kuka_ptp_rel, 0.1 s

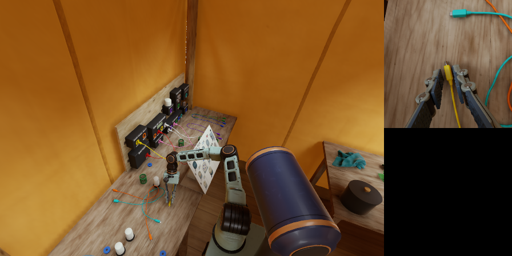R joints 77 89 70 92 -61 74 -103, 428 -167 41, -15 44 -88, 95 32 1, 21. Torso joints 420. Base. Camera 57 454 1184, 29 -73 -61, -91 -40 5

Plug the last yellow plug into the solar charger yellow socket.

PTP_REL {A1 -0.09, A2 0.16, A3 -0.19, A4 -0.11, A5 -0.11, A6 -0.17, A7 -0.06}
